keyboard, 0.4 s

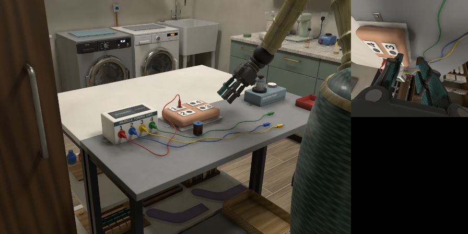R 219 490 1363, -67 70 -24, 34 1 -94, 40. Base. Camera 1478, 0 40 92, 100 0 0

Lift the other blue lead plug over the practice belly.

> d62 f12 s17 i6 q3 l15
